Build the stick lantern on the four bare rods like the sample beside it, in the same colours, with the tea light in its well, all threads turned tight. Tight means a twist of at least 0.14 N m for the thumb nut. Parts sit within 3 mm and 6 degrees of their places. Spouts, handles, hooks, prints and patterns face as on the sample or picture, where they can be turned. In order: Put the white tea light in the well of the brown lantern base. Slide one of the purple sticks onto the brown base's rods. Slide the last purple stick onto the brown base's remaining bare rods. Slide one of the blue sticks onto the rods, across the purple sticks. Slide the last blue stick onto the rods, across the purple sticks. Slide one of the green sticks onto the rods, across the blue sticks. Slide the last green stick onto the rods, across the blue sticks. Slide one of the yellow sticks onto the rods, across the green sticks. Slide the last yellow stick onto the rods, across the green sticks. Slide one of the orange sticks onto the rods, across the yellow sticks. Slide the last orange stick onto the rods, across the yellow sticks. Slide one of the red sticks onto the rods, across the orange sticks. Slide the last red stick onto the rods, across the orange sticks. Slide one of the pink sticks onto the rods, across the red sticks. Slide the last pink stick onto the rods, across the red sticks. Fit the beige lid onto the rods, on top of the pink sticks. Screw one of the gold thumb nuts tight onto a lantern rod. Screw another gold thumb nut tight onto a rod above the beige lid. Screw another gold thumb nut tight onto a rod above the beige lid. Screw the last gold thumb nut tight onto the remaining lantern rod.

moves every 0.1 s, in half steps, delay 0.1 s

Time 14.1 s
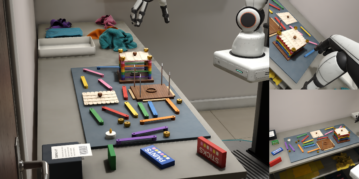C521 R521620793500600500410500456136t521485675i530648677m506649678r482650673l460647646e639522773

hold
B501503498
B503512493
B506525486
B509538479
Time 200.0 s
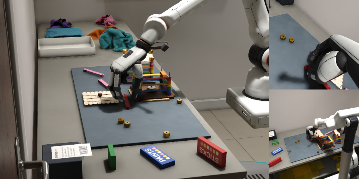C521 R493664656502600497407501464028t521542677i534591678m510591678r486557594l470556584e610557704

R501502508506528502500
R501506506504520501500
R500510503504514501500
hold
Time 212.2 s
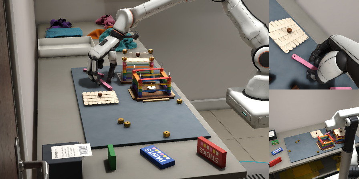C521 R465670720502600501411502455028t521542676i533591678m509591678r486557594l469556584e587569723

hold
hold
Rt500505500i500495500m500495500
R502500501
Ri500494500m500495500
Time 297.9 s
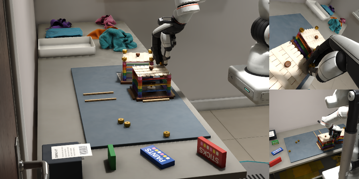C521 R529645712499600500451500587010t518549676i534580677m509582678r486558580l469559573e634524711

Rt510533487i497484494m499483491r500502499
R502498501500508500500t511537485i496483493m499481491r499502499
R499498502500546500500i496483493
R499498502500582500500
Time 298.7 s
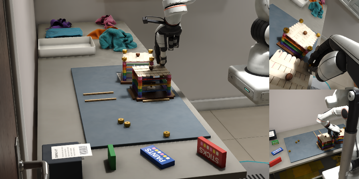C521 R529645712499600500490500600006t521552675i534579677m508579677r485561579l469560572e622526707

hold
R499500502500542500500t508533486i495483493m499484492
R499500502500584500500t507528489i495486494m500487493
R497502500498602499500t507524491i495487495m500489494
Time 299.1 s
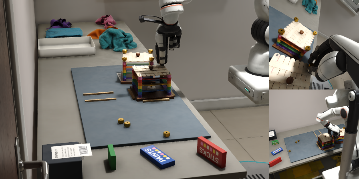C521 R529645712499600500511500599007t521551676i535579678m508580678r485561579l469560572e619527706

R499500502498602499500t506522492i496488495m500490495
R499500502498602499500t506519494i496488496
R499502502498604499500t506518494i497489496m500490496
R499502502498602499500t507517495m500490496
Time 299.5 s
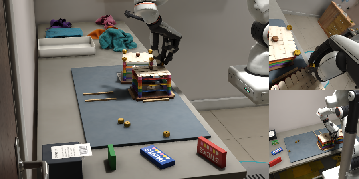C521 R529645713499600501576500565010t521550676i534581678m508581678r485561579l469560572e601534705

R499500502498604499500m500491496
R500500503497604500500t507516495i497490496
R502502501497602500500m500490495
R502500501497602500500
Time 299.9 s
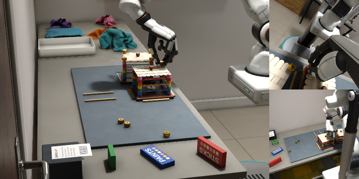C521 R529645713500600502600500494010t521550676i534581678m508582678r485561579l469560572e591539711

R502500501496594502500i497490497m500490496
R500500500496560502500t508515496m500490496
Rt508514496i497491497
Rt509515495i497490496
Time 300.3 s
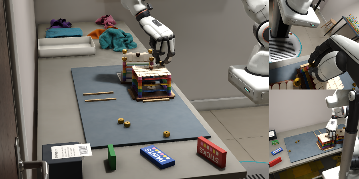C521 R529645713501600501582500443010t520550676i534580678m509582678r485561579l469560572e592539718

hold
Rt507512497i498493498m500492497
R500500500499498502500t502504499i499498499m500497499
R501500498499494502500t500499500i500501500m500501500
R501502498500490500500t500499500i500501500m500501500
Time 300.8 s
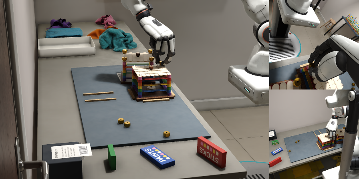C521 R529645713500600501583500444011t520549676i535581678m509583679r485561579l469560572e592539718

R501500498500490500500t500498500i500502500m500502500
R500500500502486501500t501498500i499502500m500503500
R500500500500476500500t501494500i500507500m500507500r500499502l500499502
R501500498500442500500t501496500i499508499m500507499l500500504
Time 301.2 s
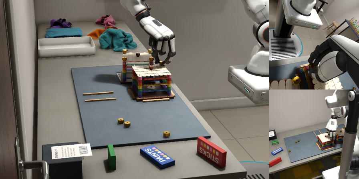C521 R529645713500600501587500451016t520547676i535584678m509585678r485561579l469560572e592539718

R503500500500406500500r501497509l500498504
R504500498502388501500t501500500i499502500m500502500r501498506l500497508
R504498498503386500500m500499500r501496506l500498505
R503496500503386500500i500498500r500498505l501500504
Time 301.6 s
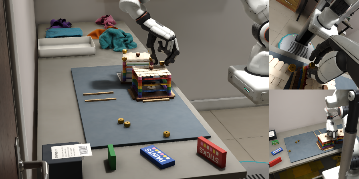C521 R529645713499600499600501509027t521543676i534591677m509591677r486558586l469557578e592539711

R503498500503384500500i500499500m500499500l501500502
R503498500503382500500i500499500l501500502
R503496500503382500500r500501502
R504498501503384500500r500501502l500499502
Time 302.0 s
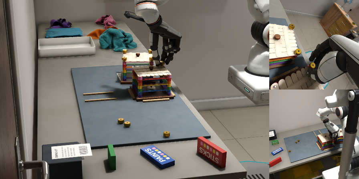C521 R529645712499600499558501581025t522544676i534590678m509590678r486556591l469557582e604532705

R504498501502384501500r500501502
R504498501502386501500t499499501
R504498501502390501500l501500501
R503498502500394503500
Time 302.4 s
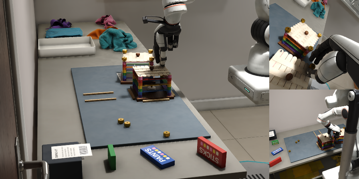C521 R529645712500600499477501597025t522544676i534590678m509590678r486557593l469556584e625525708

R505500504500400503500
R506500502500414503500t499499500
R504500501500430503500t498499500
R502498501499442502500t500500499
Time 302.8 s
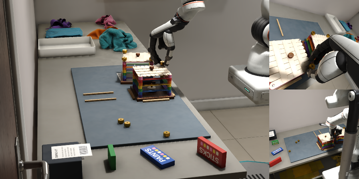C521 R529645712501600499418501557026t521543677i534590678m509590678r486557593l470556585e644524714

R500498503499454502500
R500498503500462503500
R500496503500468503500
R500496503499474502500
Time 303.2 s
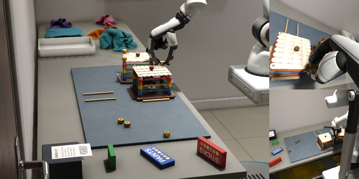C521 R529645712501600500403501524026t521543676i534590678m509590678r486557593l470556585e649524714

R500498503499478502500
R500500503500478500500
R502500501500480500500
R500500500498480499500
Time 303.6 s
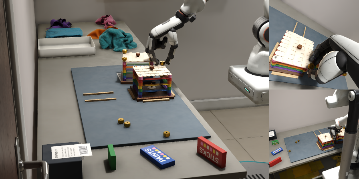C521 R529645713500600500400500506026t521543676i534590678m509590678r486557593l470556585e649524713

R500498500498478499500
R499498502499476502500
R502500501499474502500
R502500501500472500500
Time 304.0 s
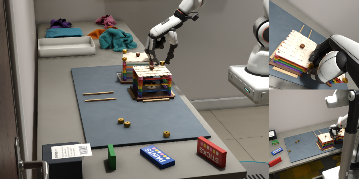C521 R529644713500600500401500489026t521543676i534590678m509590678r486557593l470556585e648524713

R500500500500466500500
R500498500500458500500
R499498502498448499500
R500500500498438499500
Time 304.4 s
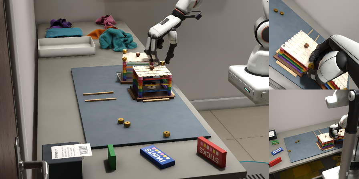C521 R529645713500600501406500465026t521543676i534590678m509590678r486557593l470556585e643524713

R499500502498428499500
R500500503498416499500
R500502503498404499500
R500502503498410499500
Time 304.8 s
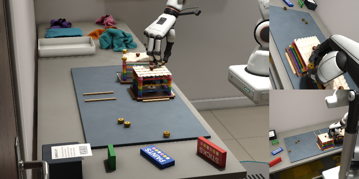C521 R529644713500600501437500422026t521543676i534590678m509590678r486557593l470556585e629524717

R500502503500448497500
hold
hold
hold
